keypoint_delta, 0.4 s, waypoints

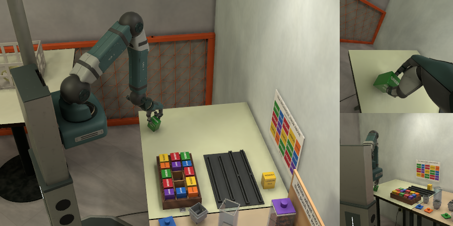R -94 1285 1649, -6 100 7, 77 0 64, 22, tips 14 19 124, 14 70 125, 7 44 67. Base. Camera 1356, -1 60 80, 100 2 0

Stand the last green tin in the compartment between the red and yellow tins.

R512430479508499518488499495t501506499i501494499m500500500 B500500500
